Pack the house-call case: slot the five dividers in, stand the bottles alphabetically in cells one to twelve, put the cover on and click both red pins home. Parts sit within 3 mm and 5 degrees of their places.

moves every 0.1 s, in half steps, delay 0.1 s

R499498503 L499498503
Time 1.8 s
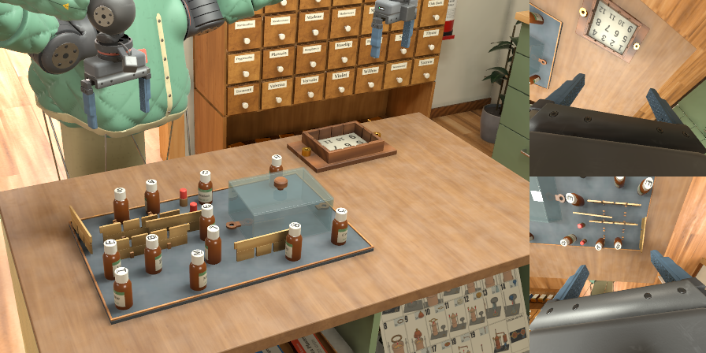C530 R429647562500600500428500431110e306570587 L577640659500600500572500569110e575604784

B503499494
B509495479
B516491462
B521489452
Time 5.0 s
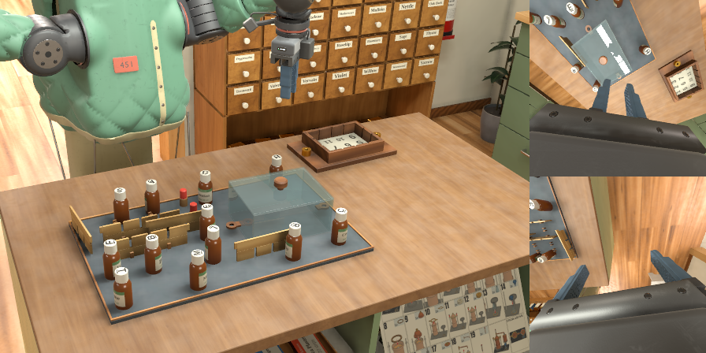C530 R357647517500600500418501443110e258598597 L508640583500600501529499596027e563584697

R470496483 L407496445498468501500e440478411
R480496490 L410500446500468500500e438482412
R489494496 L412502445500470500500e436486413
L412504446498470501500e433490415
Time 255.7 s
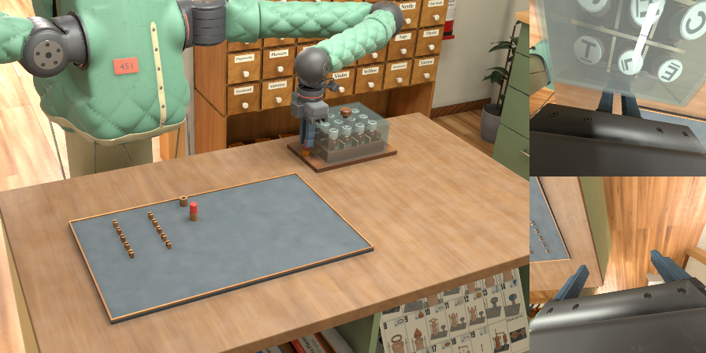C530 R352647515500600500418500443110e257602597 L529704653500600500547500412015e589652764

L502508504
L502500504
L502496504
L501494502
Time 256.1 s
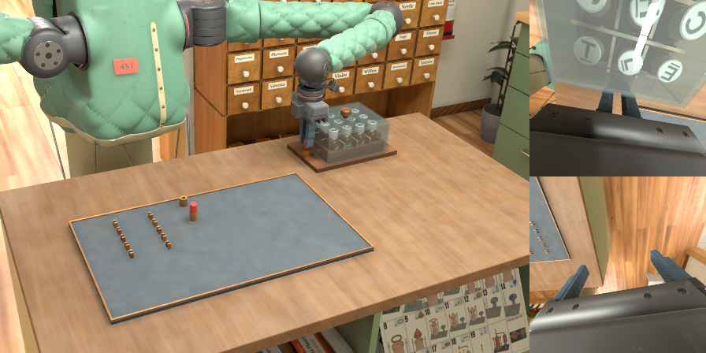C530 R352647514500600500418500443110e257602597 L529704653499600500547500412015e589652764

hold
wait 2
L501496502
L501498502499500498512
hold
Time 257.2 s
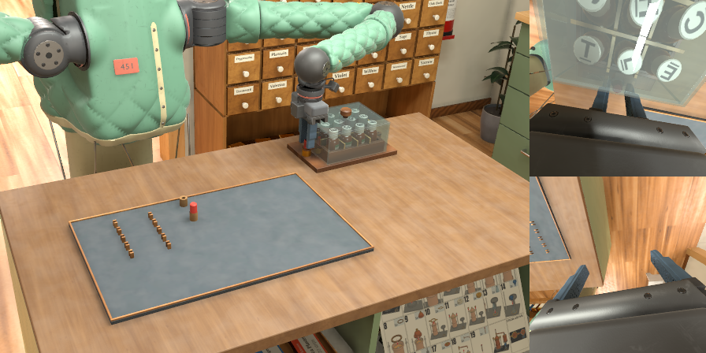C530 R352647515500600500418500443110e257602597 L529704653500600500547500412027e589652764

L498476501
L492464493
L483458484
L475460472
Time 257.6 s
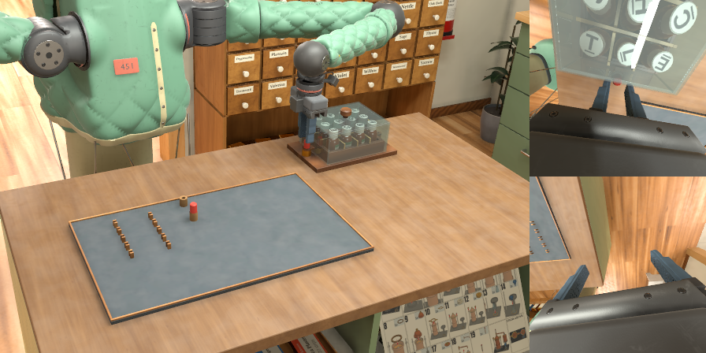C530 R352646515500600500418500443110e257602597 L528698652500600500547500412027e589650763

L469462464
L461458456e505482422
L455454448498500501508e500472411
L446460437e498476393
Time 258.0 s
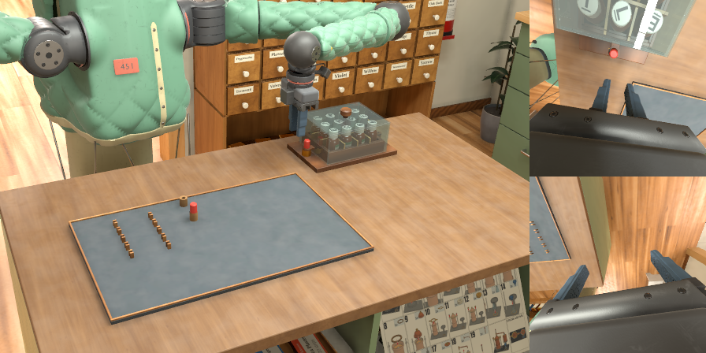C530 R352647514500600500418500443110e257602597 L520688641500600499547499412027e590645745

L437470428e493488379
L431480420e487488371
L431494420e478494371
L432492417500500500500e472490372
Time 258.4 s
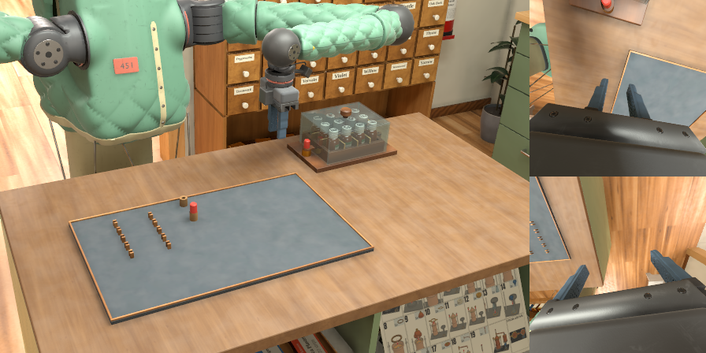C530 R352647514500600500418500443110e257602597 L505684624500600500547500412035e587642719

L431494420e468494378
L432496422e461496381
L432500422e460500388
L433500421e455502391
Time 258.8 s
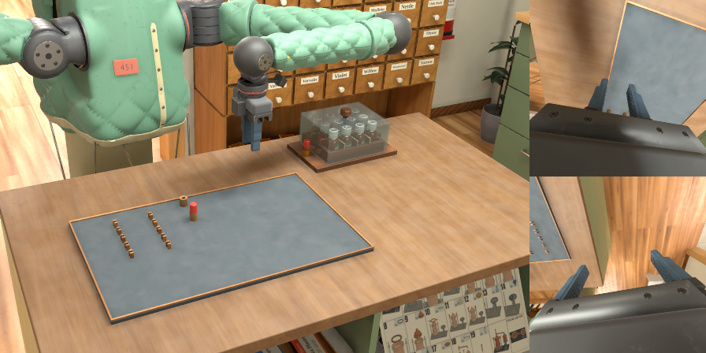C530 R352647514500600500418500443110e257602597 L492684608500600500547500412035e582640700

L432500417e447500390
L433502419e443502394
L434500423e443502403
L442504435e448506419
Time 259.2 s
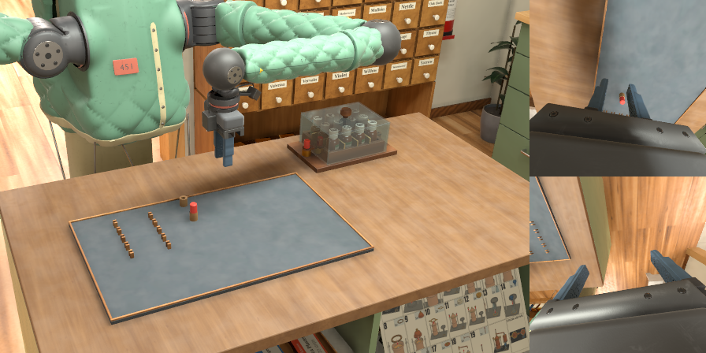C530 R352647514500600500418500443110e257602597 L476685588500600500547500412035e569639673

L451508444e450508428
L461508455e461506446
L466506461e463508451
L475506470
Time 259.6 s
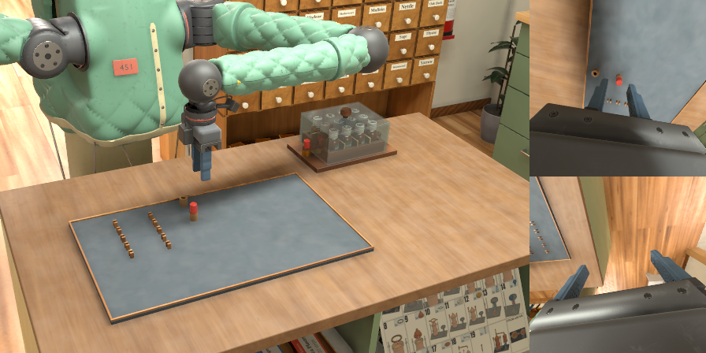C530 R352647515500600500418500443110e257602598 L466687577500600500547500412035e560639661

L481506478
L489506490
L497504499
L502500504
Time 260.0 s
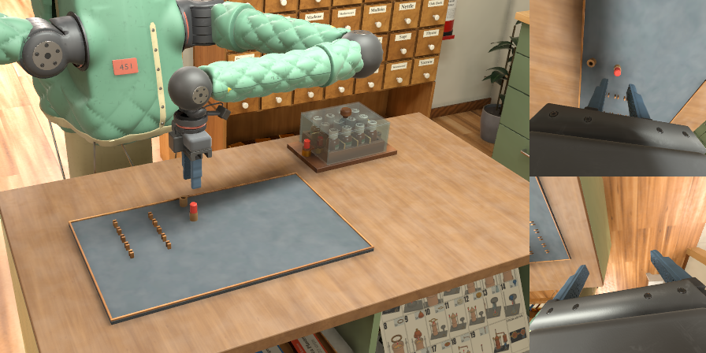C530 R352647514500600500418500443110e257601598 L463689573500600500547500412035e557640658

hold
hold
hold
L501510502
L502524504
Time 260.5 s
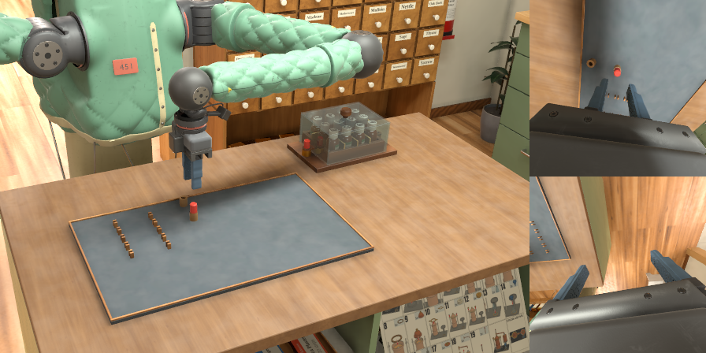C530 R352647515500600500418500443110e257602598 L463689573500600500547500412035e557640658

L502540504
L500552504
L500552504
L499544503e494528492
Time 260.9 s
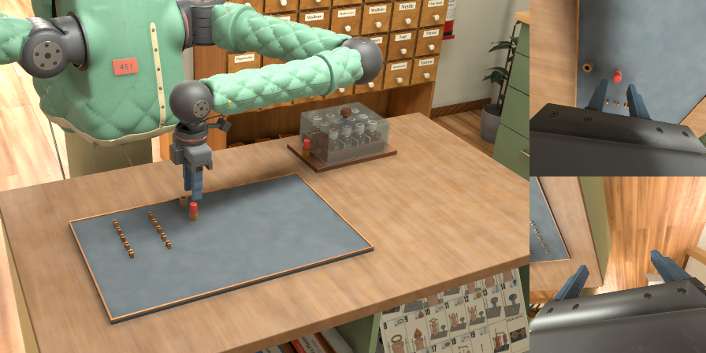C530 R352647515500600500418500443110e257601598 L463697573500600500547500412035e558645658

L501530502e495514494
L501514502e495508494
L502504504e495512494
Le495508494
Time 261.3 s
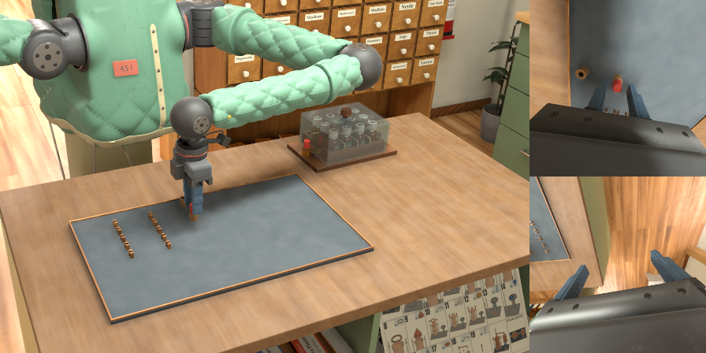C530 R352647514500600500418500443110e257602598 L463705573500600500547500412035e558649658

L499498503500500500466
L499498503
hold
hold
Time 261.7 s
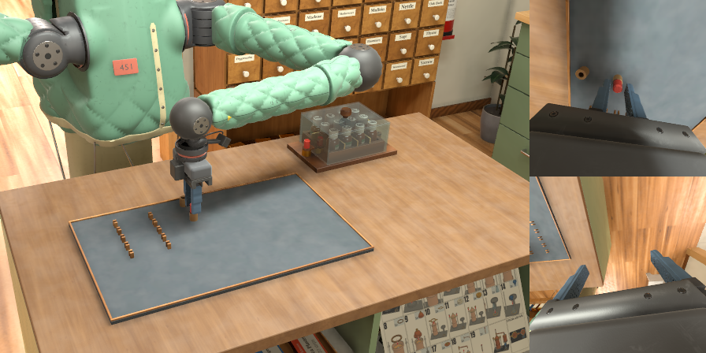C530 R352647515500600500418500443110e257602598 L463705573500600500547500412016e558649657

hold
hold
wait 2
L501486502
L501472502
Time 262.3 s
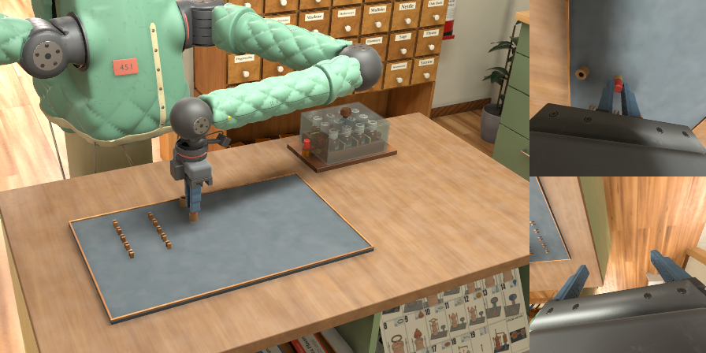C530 R352647514500600500418500443110e257602598 L463704573500600500547500412015e558648658

L501458502
L502446504
L503436507
L508430512
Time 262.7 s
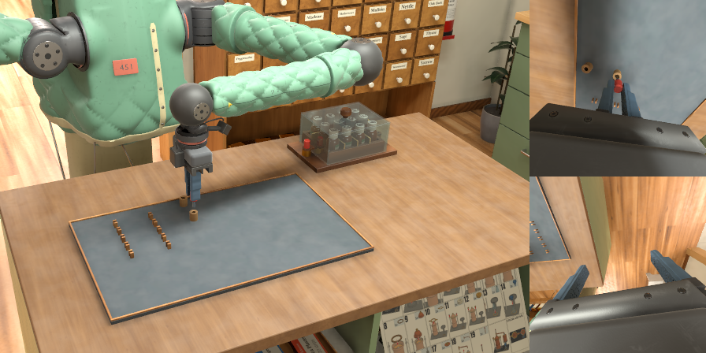C530 R352647515500600500418500443110e257602598 L464694574500600500547500412015e558644658

L518420520e505462511
L529414528e513456523
L537418536
L544424541
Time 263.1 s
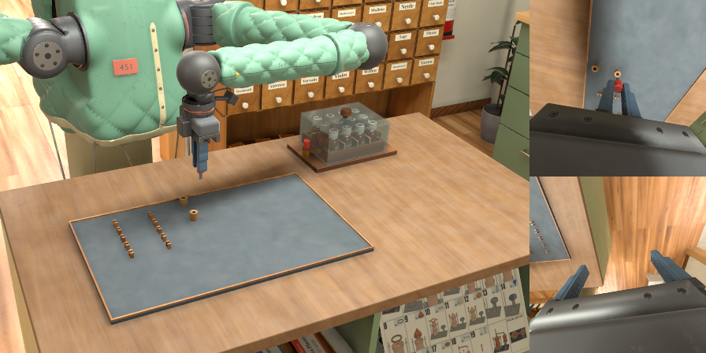C530 R352647515500600500418500443110e257602598 L469677579500600499547499412015e562634664

L553438550
L562452559
L570464568e543492572
L576474572e545496580
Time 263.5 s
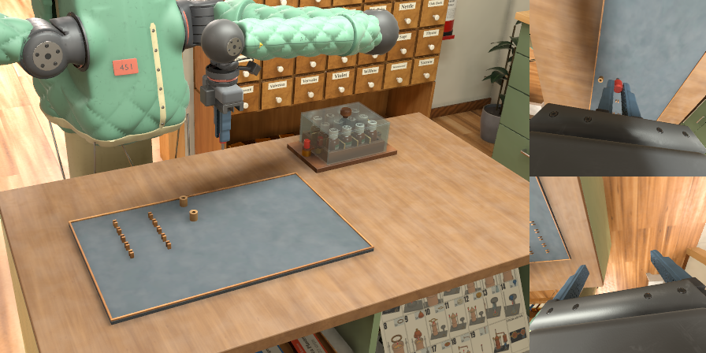C530 R352647515500600500418500443110e257602598 L482667591500600499547499412015e571631679

L581484577e547506589
L578492576e542512588
L580494575e540516594
L580496575e537518596
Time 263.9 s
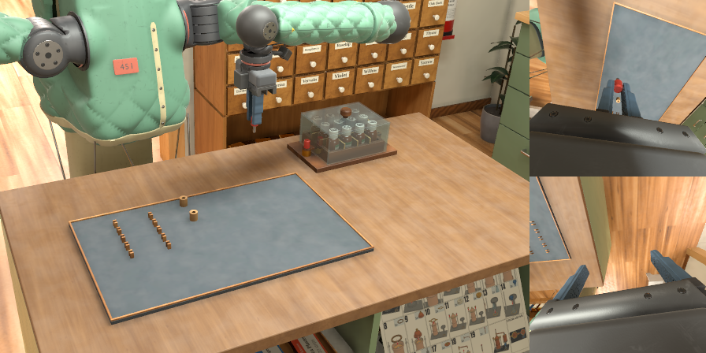C530 R352646515500600500418500443110e257602598 L498664605500600499547499412015e579631695

L581498577e531516598
L582498578e526514601
L581498577
L581496577
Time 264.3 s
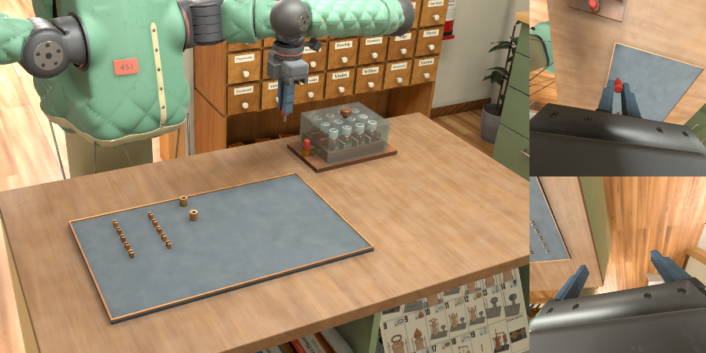C530 R352647515500600500418500443110e257602597 L515665621500600499547500412015e587634719

L584498578
L584498578e508516605
L580498575e503510603
L581496577
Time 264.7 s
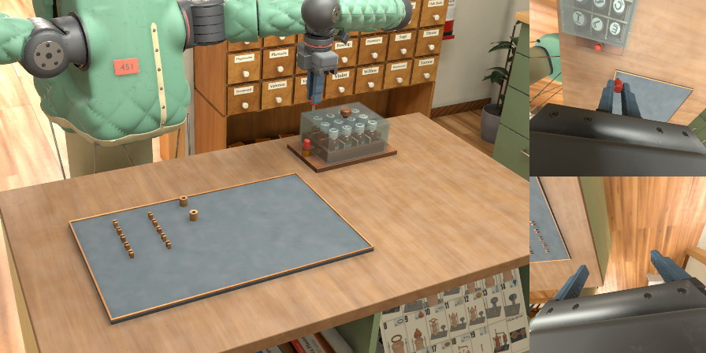C530 R352647515500600500418500443110e257602597 L535664639500600499547500412015e590638750

L580498575
L580498575
L580500575
L581502577e482512593
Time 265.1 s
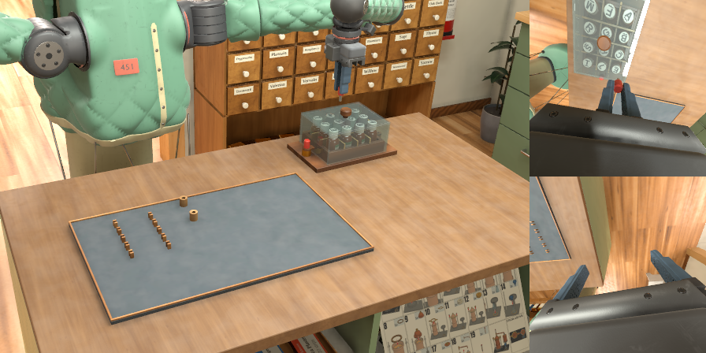C530 R352647515500600500418500443110e257602597 L553664655500600499547500412015e587642772

L578506576e479508585
L576512572
L568528563
L559544554
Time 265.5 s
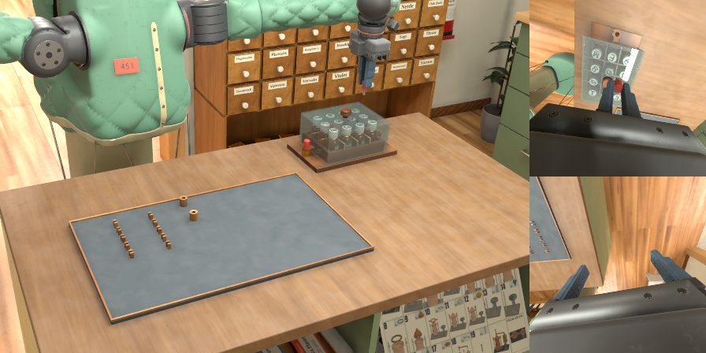C530 R352646515500600500418500443110e257602597 L569668670500600500547500412015e582645792

L547554544
L540560538
L530562530
L520564524
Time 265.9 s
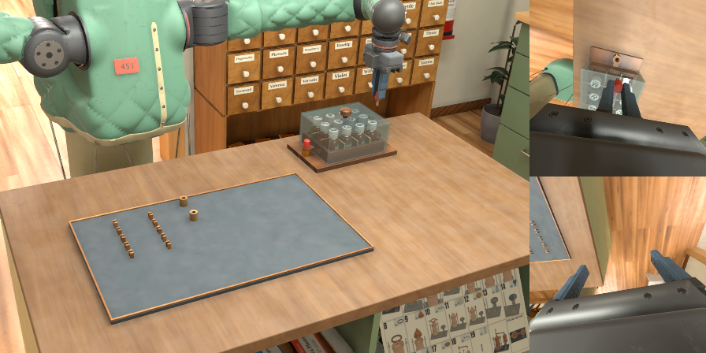C530 R353646515500600500418500443110e257602597 L578681678500600500547500412015e578649802

L510562513
L502554504
L498546501
L499534503
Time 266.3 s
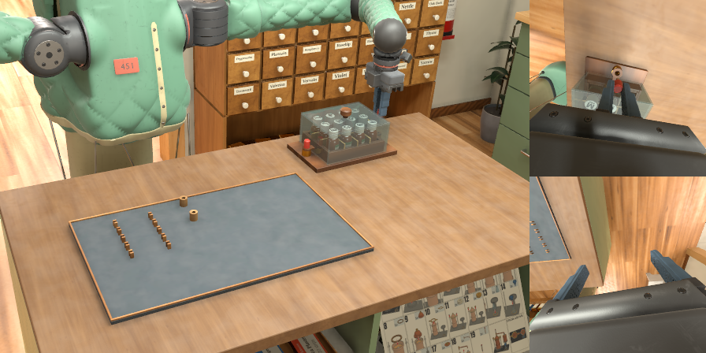C530 R353646515500600500418500443110e257602597 L579694679500600500547500412015e576651805

L499520503
L499508503
hold
hold
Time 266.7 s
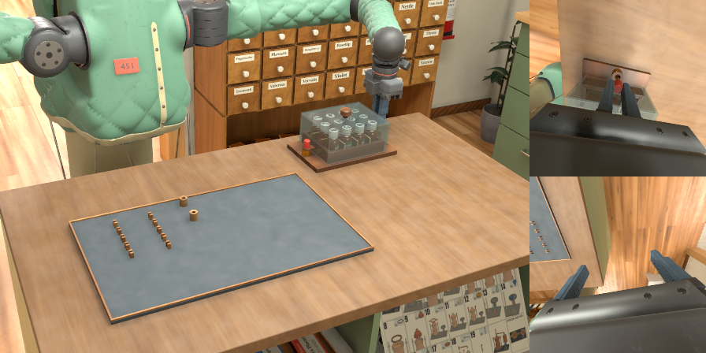C530 R353646515500600500418500443110e257602597 L579697680500600500547500412015e576651806

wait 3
L499502503
L499506503
L499506503
L499506503
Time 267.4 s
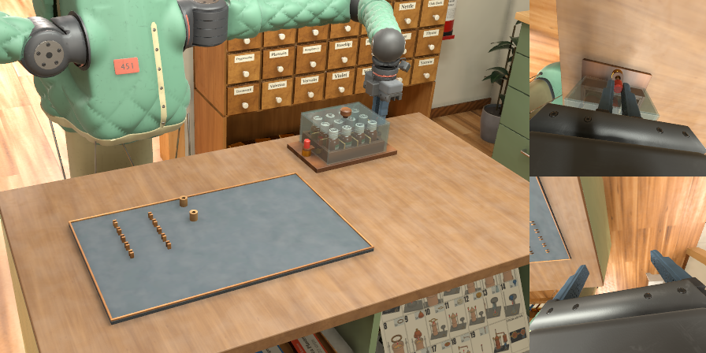C530 R352646515500600500418500443110e257602597 L579698680500600500547500412015e576651806

L499508503
L499508503
L499508503
L498508501
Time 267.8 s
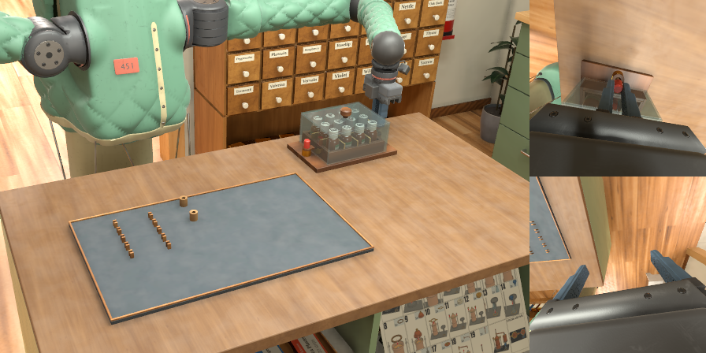C530 R352646515500600500418500443110e257602597 L579700680500600500547500412015e576651806

L500510500
L500512500
L501514502
L499514503
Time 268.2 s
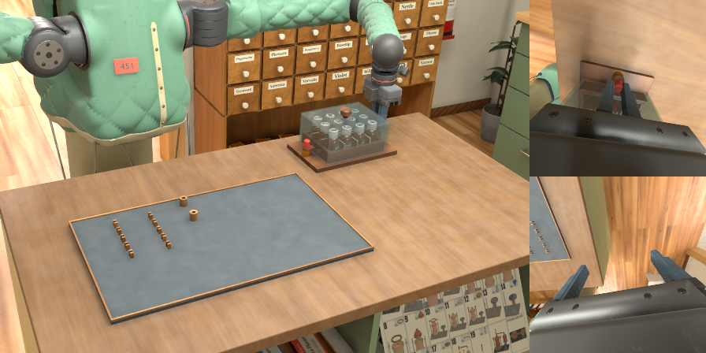C530 R352646515500600500418500443110e257602597 L579702680500600500547500412015e576652806

L499514503
L500518500
L500522500
L500524500
